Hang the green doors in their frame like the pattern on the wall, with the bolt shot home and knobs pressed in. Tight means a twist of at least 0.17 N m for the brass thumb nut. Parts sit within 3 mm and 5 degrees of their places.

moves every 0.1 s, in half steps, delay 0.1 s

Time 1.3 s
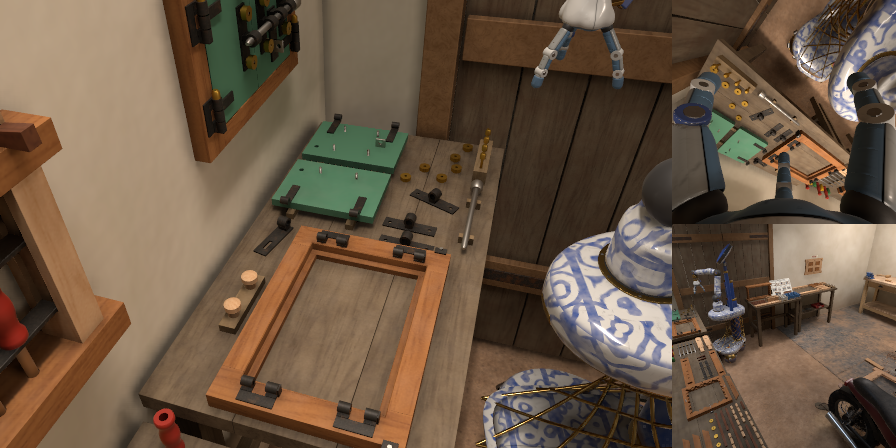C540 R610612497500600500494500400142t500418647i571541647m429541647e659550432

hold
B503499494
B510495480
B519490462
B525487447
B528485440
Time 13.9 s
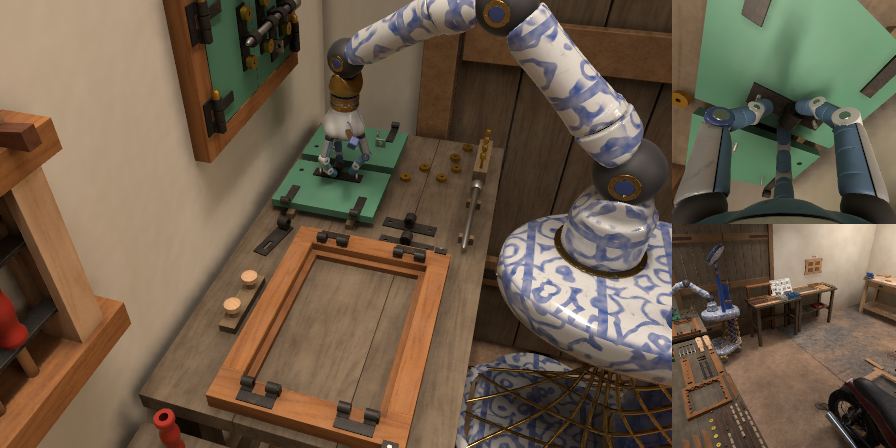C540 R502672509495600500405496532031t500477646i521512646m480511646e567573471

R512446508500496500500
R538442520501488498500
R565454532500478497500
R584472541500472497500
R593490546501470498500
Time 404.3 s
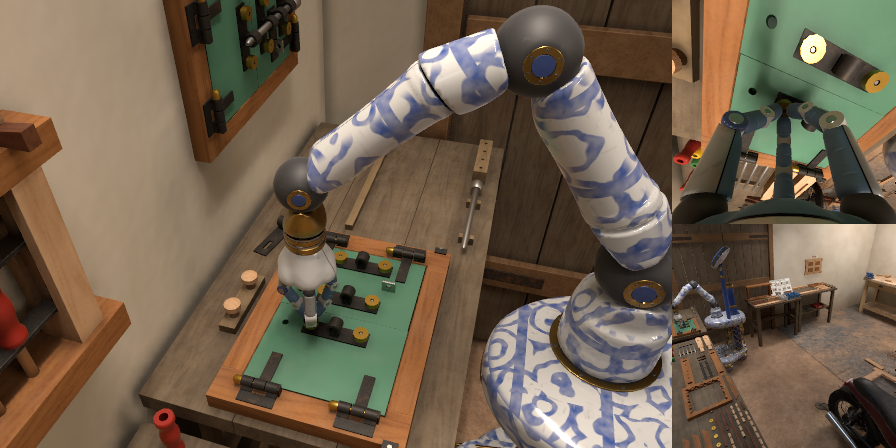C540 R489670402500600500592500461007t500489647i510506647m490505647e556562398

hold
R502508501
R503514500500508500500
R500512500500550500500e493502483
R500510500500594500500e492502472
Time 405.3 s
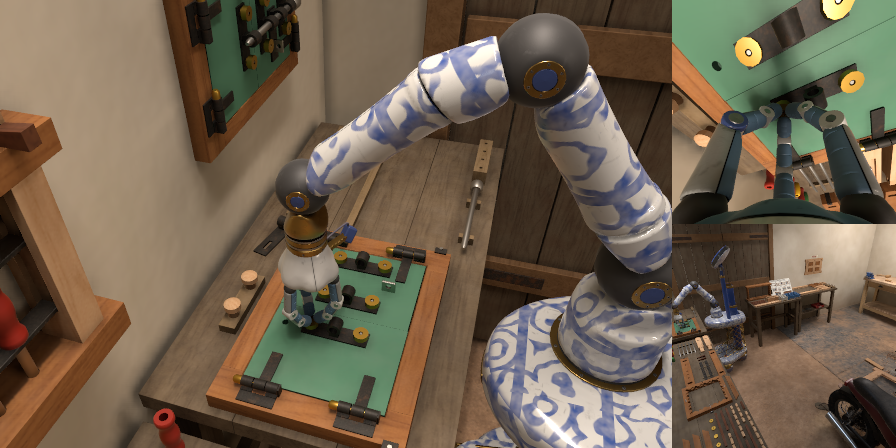C540 R489671401500600500507500400007t500489647i510505646m491506646e555562390

R499510502501624498500m498500501
R499510502501624498500i499502501e490506465
R499510502503622500500
R499510502503624500500m498500502
R499510504503624500500
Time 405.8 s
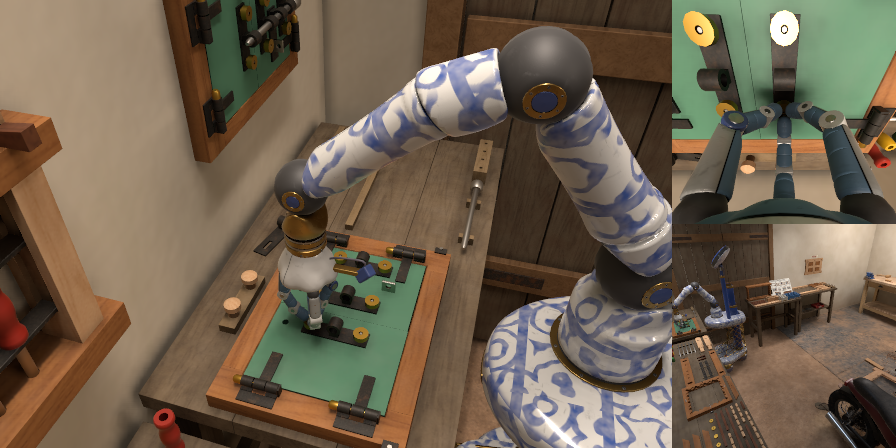C540 R489671401500600500420500440006t500489647i510505646m491506646e553562383

R499510504501624498500
R500510503501622498500i498503501m497501502
R500510503501622498500e489514461
R500510503501624498500t500500499m496502501
R500510503501624498500
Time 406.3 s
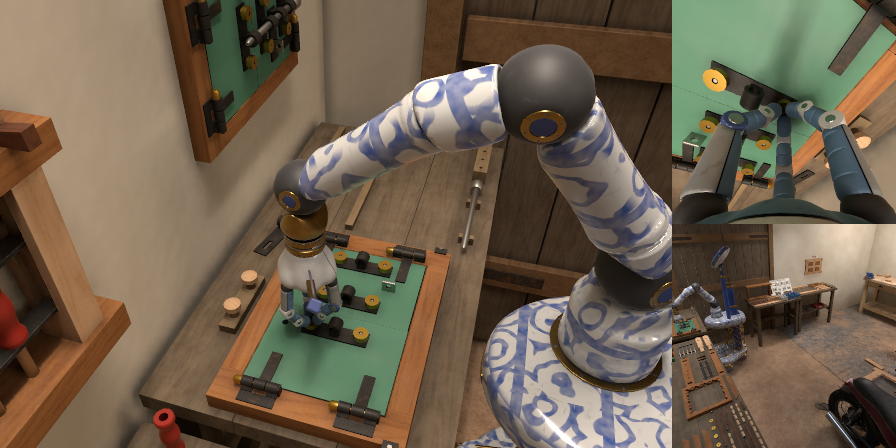C540 R489671401500600500411500546006t500488647i511505647m491505646e552564375

R502510504501624498500i498504501
R503510503501624498500t500501500m497502502
R503510503501622498500i499505502m497502502
R503510503501622498500e486526456
R503510503501624498500m497503502
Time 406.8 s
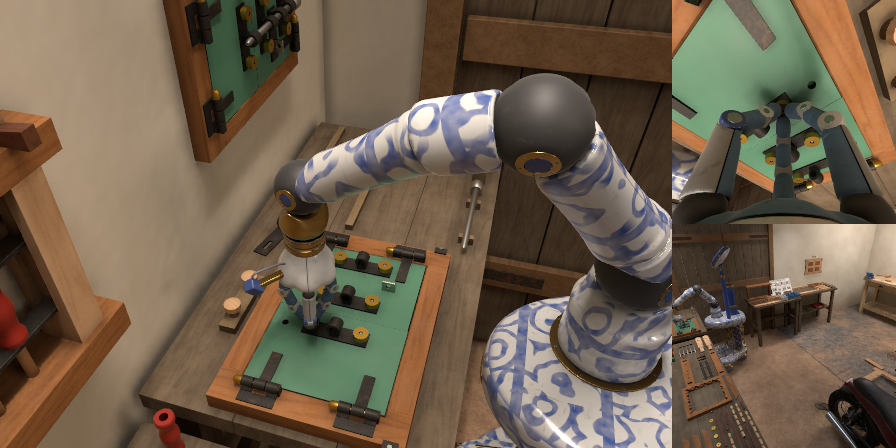C540 R489671401500600500502500600007t500488647i509504646m490505646e550568367

R502510501501624498500t500502499i500506501
R502510501501624498500
R502510501501624498500i501507501
R502508501500614500500i501506502
R502500501502574501500
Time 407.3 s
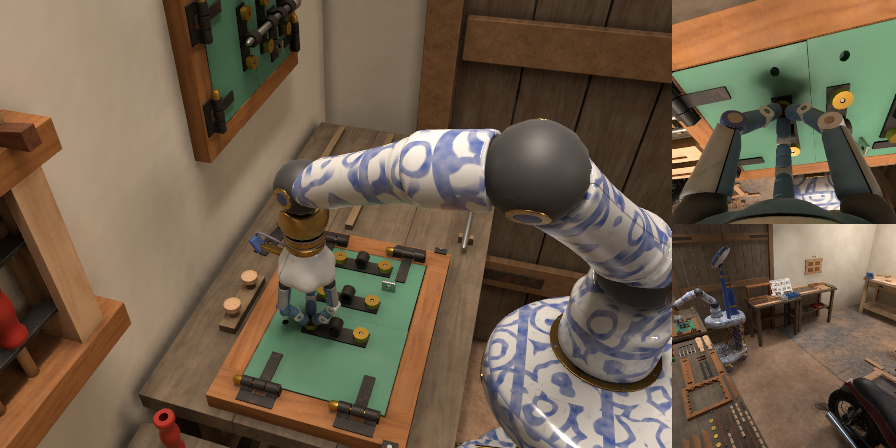C540 R489671401500600500591500542007t500488647i508506646m490506646e547574356

R502494501500522500500i502504502e501506487
R500494500500456500500i503502502m498502502
R500496500500406500500t500499500i501497499m501500500
R500498500500384500500i501496499m502498499
R500498500500380500500m503498498
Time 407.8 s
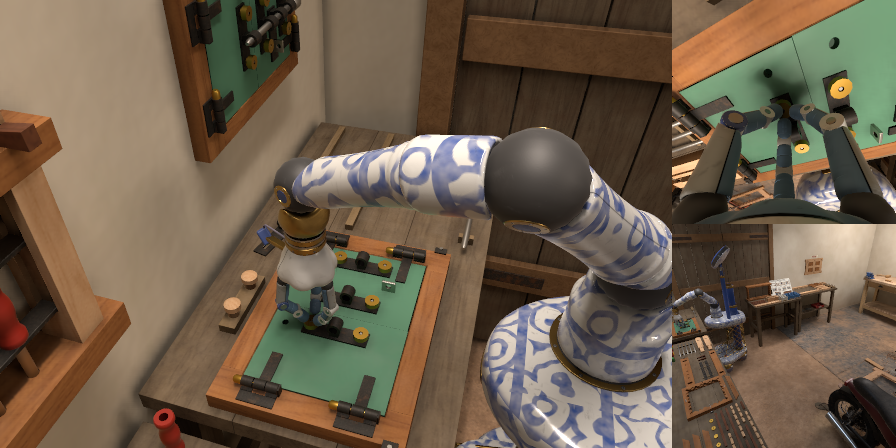C540 R489670401500600500590500544010t500489646i510510648m487508648e548574356

R500500500500378500500
R500500500498378499500i500499499e508480533
R500500500498378499500
R500500500499380502500i500499500
R500500500499380502500
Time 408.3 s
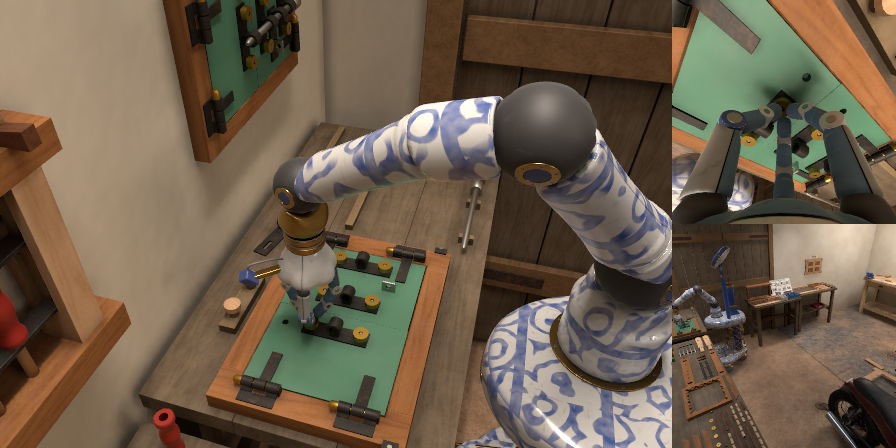C540 R489671401501600500489500599007t500488646i510506646m490506647e551566368

R501498498498378499500
R500498500498378499500e506492529
R500500500500380500500
R500500500500380500500
R500500500498380499500
